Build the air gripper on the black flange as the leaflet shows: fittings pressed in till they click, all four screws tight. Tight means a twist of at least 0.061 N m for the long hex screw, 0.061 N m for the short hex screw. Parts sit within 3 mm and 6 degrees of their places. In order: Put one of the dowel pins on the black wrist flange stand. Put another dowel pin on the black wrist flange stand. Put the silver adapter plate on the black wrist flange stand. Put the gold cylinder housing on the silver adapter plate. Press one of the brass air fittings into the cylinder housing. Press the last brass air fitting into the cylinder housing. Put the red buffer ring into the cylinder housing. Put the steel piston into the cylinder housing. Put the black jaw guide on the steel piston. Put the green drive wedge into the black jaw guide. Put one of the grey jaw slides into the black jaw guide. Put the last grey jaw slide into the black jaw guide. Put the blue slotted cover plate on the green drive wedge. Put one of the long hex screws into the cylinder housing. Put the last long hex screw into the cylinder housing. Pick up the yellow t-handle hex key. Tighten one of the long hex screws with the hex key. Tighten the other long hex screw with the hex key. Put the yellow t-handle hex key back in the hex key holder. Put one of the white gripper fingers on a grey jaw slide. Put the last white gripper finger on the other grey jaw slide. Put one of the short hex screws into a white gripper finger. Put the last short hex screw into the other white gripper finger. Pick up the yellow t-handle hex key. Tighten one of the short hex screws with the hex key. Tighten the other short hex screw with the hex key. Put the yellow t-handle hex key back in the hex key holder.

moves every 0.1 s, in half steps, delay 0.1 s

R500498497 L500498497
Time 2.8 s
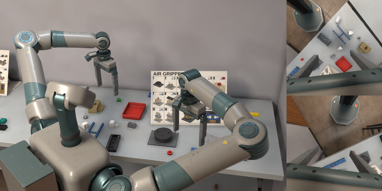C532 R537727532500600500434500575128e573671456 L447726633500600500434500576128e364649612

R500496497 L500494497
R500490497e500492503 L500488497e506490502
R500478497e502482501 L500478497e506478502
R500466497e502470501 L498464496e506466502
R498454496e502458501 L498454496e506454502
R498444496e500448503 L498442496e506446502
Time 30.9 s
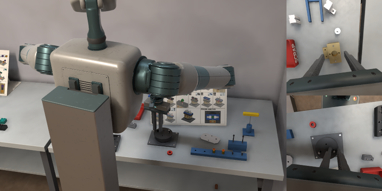C532 R508782619500600500412500547022e580686582 L415779695500600500401500514080e352678648

R501496496
R501482496
R505468497500504500500
R535462494500528500500
R571468490500556500500
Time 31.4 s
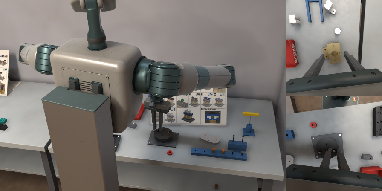C532 R509779619500600500413500550022e581684581 L415779695500600500401500514080e352678648

R606486485500580500500
R627504481500590500540
R639518479500594500540
R640522481500596500540e566502404
R642524482500596500523e559500406
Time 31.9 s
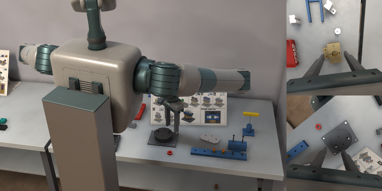C532 R533779616500600500456500590068e595684565 L415779695500600500401500514080e352678648

R642524482500598500500e552500408
R643526480500596500500e547502412
R643524480501596498500e541500415
R643524480501596498500
R636522483501592498500
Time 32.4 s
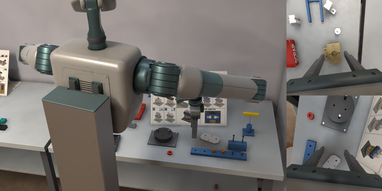C532 R561784613500600500521500598082e605684547 L415779695500600500401500514080e352678648

R613520482501576498500
R584514487501556498500
R550508491501534498500
hold
hold
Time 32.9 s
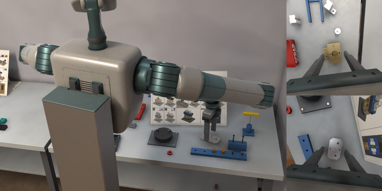C532 R577787611500600500556500583082e607684539 L415779695500600500401500514080e352678648

hold
hold
R497510500
R497524500
R496534502
R497536500
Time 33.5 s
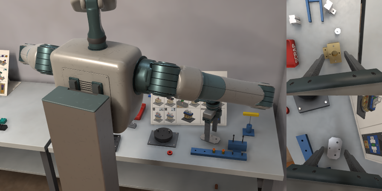C532 R577789611500600500556500583082e606686540 L415779695500600500401500514080e352678648

R498526499
hold
hold
R498500499502500501460
R498500499500500500460
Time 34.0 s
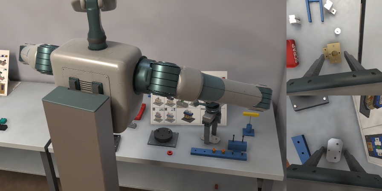C532 R577794611500600500556500583082e605688540 L415779695500600500401500514080e352678648

R500500497500500500460
R500500497500500500490
R500500497500500500490
R500500497500500500490
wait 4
R500494497 L498506499
R498484499 L497518500
R493454499500494500500 L497536500502502501500
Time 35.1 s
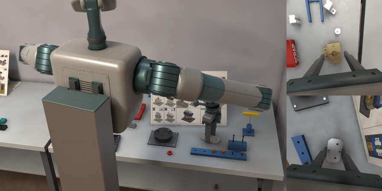C532 R577794611500600500556500583057e606688540 L415780695500600500401500514080e352678648

R482420501500490500500 L497548500
R453400501500484500500 L498548499
R422400502500480500500 L498538499
R389422504500478500500e490480548 L500522497
R367450507499478502500e475498567 L498510499
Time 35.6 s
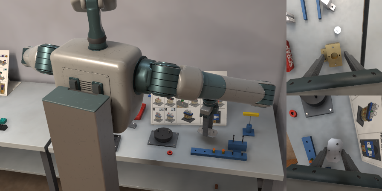C532 R569779612500600501549499587057e607682542 L415788696499600500401499514080e355683648

R354472507499478502500
R349486508499478502500
R347490507500476500500
R347492507500478500500
R347492507500478500500
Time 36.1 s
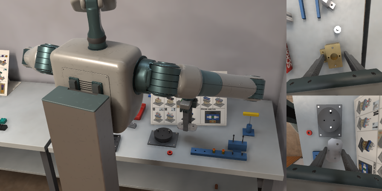C532 R540774614500600500535500594057e598686558 L415789696499600500401499514080e355683648

R353494506500478500500
R384506505
R420520501500488503500
R460520499
hold
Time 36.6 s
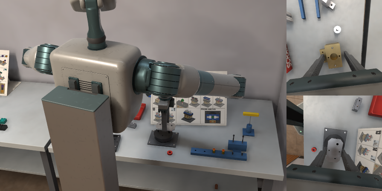C532 R516775615500600500523500597057e587692570 L414789696500600500401499514080e355683648

hold
R500500497500500500500
hold
hold
R500508497 L500498497500500500460
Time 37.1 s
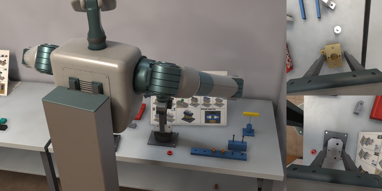C532 R515776615500600500523500597057e586693571 L415789696499600500401499514080e355683648

R500516497 L501498496500500500460
R500520497 L501496496500500500460
R501518498 L501498496500500500490
L500498497500500500490
L501498496500500500490
